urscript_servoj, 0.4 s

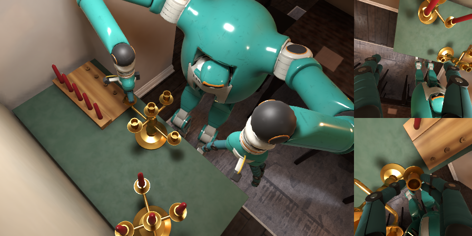R joints 114 83 -102 132 -82 70 20, 356 -237 200, -1 0 -100, -66 -75 1, 30, tips 0 -24 145, 12 23 146, -12 23 147. L joints 114 63 -61 84 -73 114 -37, 489 208 442, 0 0 -100, 0 -100 0, 126, tips 0 75 145, 12 -74 147, -12 -74 147. Torso joints 458. Base. Camera 746 138 1014, -44 -17 -88, -52 85 10
servoj([1.9929, 1.4483, -1.7819, 2.3035, -1.4344, 1.2198, 0.3510]) # right
rq_move(195) # right
set_thumb([0.000, -0.024, 0.145]) # right
set_index([0.012, 0.023, 0.146]) # right
set_middle([-0.012, 0.023, 0.147]) # right
servoj([1.9899, 1.0950, -1.0618, 1.4654, -1.2743, 1.9909, -0.6540]) # left
rq_move(0) # left
set_thumb([0.000, 0.075, 0.145]) # left
set_index([0.012, -0.074, 0.147]) # left
set_middle([-0.012, -0.074, 0.147]) # left
set_torso([0.458])
set_base([0.000, 0.000, 0.0000])

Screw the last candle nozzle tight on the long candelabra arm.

servoj([1.9798, 1.4546, -1.7610, 2.3137, -1.4393, 1.2257, -0.4803]) # right
set_thumb([0.000, -0.023, 0.146]) # right
set_index([0.012, 0.023, 0.147]) # right
servoj([1.9913, 1.0955, -1.0611, 1.4657, -1.2739, 1.9920, -0.6534]) # left
set_base([0.000, 0.000, 0.0003])
